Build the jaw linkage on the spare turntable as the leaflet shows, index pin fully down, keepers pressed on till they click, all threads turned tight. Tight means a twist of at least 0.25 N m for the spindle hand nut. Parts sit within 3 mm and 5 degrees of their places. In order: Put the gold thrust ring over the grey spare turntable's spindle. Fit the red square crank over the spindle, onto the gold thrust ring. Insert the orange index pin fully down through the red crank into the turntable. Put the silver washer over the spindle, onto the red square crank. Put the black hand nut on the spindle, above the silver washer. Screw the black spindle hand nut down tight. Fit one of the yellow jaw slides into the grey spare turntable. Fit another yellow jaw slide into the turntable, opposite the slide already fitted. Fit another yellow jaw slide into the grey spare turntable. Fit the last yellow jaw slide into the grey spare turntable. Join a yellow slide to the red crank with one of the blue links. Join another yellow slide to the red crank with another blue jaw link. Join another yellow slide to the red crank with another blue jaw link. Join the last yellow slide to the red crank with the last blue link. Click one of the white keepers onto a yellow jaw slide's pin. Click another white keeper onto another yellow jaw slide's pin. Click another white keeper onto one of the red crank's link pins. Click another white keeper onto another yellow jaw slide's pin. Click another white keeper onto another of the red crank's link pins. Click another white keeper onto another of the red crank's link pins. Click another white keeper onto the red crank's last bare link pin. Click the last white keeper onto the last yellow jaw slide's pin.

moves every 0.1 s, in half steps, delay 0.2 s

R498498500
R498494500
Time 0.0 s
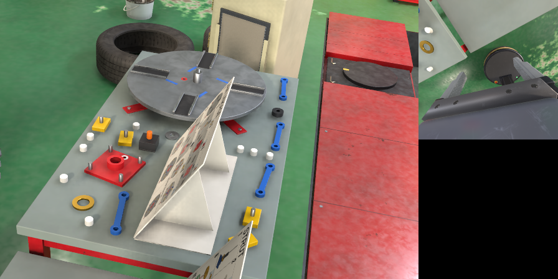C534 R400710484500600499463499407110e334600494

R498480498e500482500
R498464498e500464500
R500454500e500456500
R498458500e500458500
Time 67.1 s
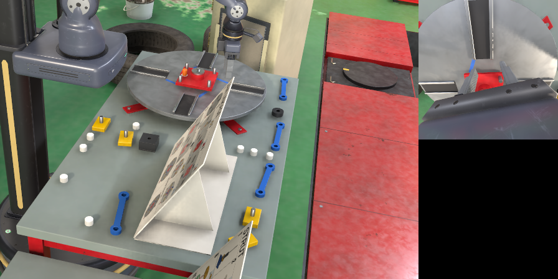C534 R544731681499600500504500400053e488613678

R607520453500514500500
R598520458500512500500
R587522464500510497500
R568522475
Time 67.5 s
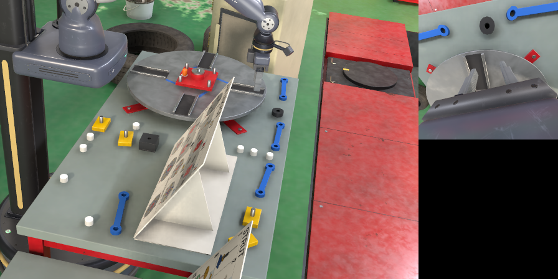C534 R568735671499600500493500400053e500631673

R545520486500502497500
R526516494
R513512500
R504504502
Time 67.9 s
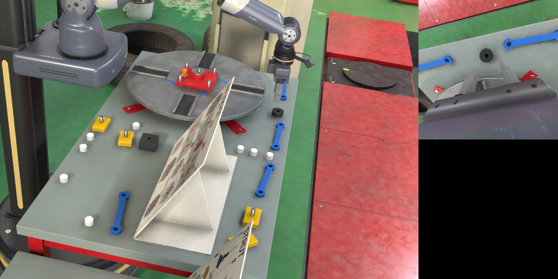C534 R581740666500600500489501401053e506644671

hold
hold
hold
hold
hold
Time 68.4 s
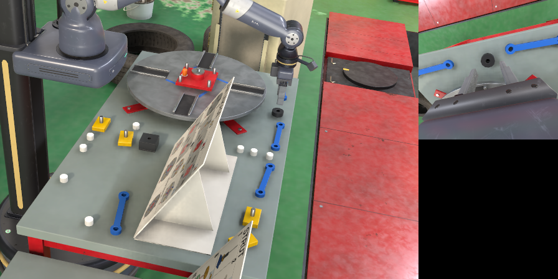C534 R583741667501600500489500401053e506646671

hold
R498510501
R498522501498498501500
R498538501498494501500
R498548501500492500500
R497546500
R499538498
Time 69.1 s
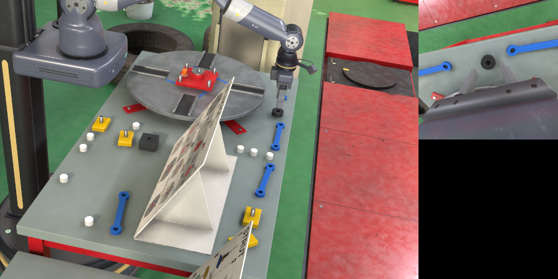C534 R583747667500600500492500400053e508651671

R499524498500500500500
R499514498
R497504500
hold
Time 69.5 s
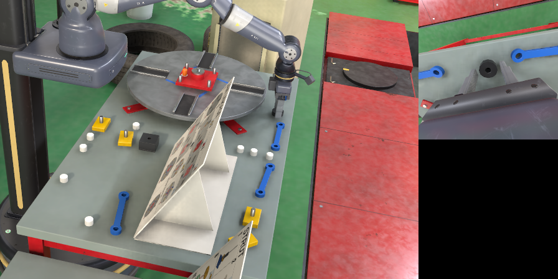C534 R583755667500600500493500400053e509656671

R499498498
hold
R499500498500500500460
R497498500500500500460
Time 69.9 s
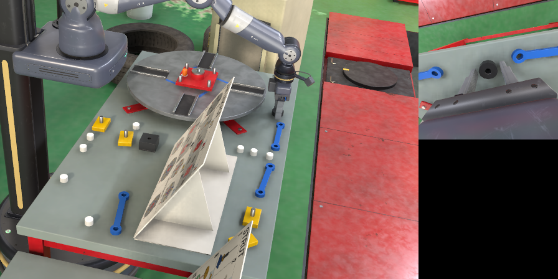C534 R583755667500600500493500400053e509656671

R497498500500500500460
R497498500500500500461
R499498498
hold
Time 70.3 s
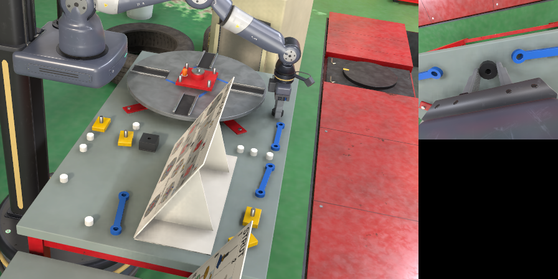C534 R583755667499600500493500400038e509656671

R499490498
R497476500
R497462500
R498452501
R500454500
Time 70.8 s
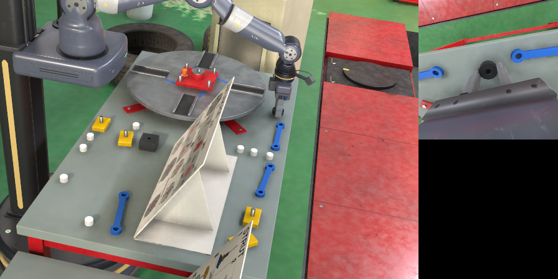C534 R583752667500600500493500400038e509653671

R499466498
R497482500
R497492500
hold
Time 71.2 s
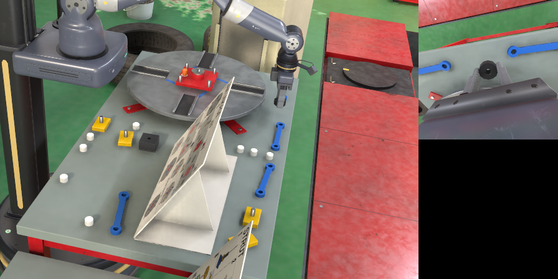C534 R583744667499600500493500400038e507649671

R499498498
hold
R494490499
R490478500500498500500
R471462509500486500500
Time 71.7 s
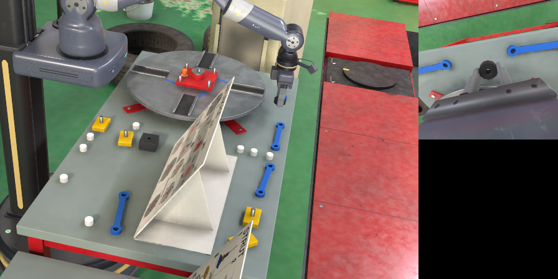C534 R583743667499600500493500400038e507648671

R444448520500470500500
R418442529500452500500
R401450535500436500500
R394462538500426500500
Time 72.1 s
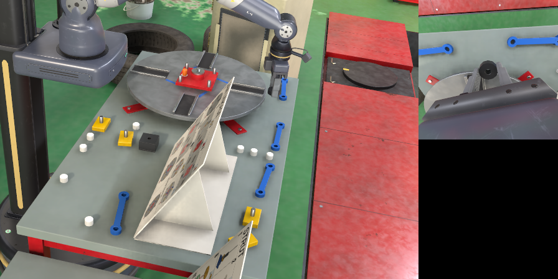C534 R572734671500600500514500401038e501631673

R393474537500424500500
R394484535500424503500
R399488534500424503500
R394490538498422501500
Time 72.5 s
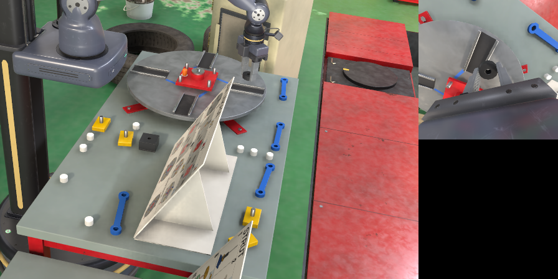C534 R550728679500600499565499424038e488613678

R390488539500424500500
R391484538501432502500
R400484533501444502500
R418492526500460500500
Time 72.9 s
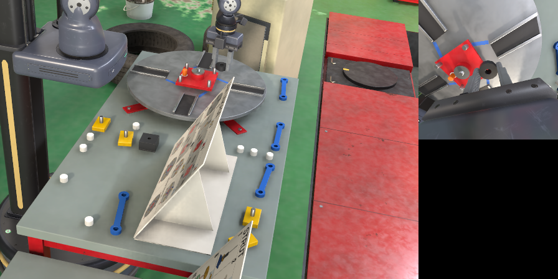C534 R527726687500600499595500469038e475601682

R443508519498478501500
R468518511
R487518503501498502500
R497512500
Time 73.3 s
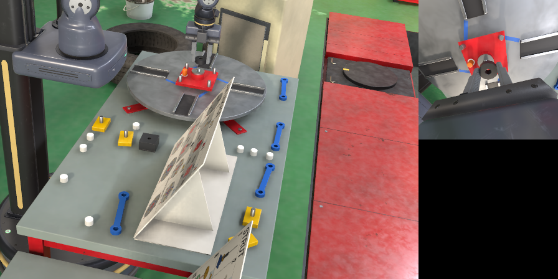C534 R514728692500600499599500489038e470598685

hold
hold
R499498498
hold
hold
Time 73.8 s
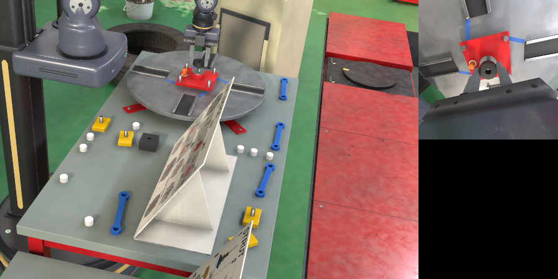C534 R514729692499600499599501489038e471598685

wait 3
R499500498
R499504498
R500506497502500499500
R499506498
R499506498
R499506498
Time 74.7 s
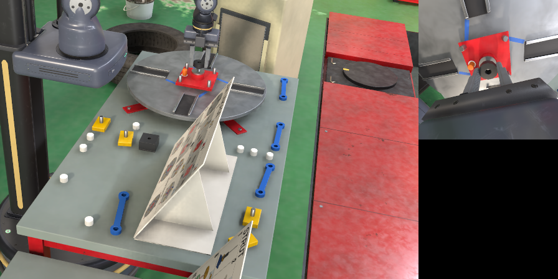C534 R514730692500600500599500489038e472599685

R499506498
R499508498
R499496498
hold
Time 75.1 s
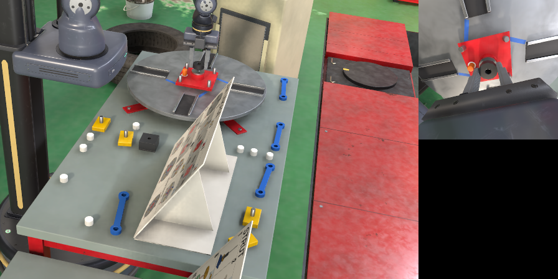C534 R514731692500600500599500489038e473600685

hold
hold
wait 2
R497498497500518500500
R497502497500554500500
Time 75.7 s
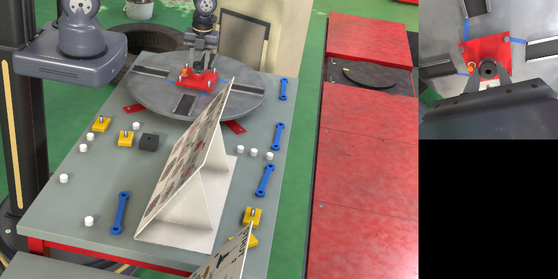C534 R514731692500600500599500489038e473599685

R499502498500582500500
R499502498500592500500
R499502496500594500500
R499502496500592500500
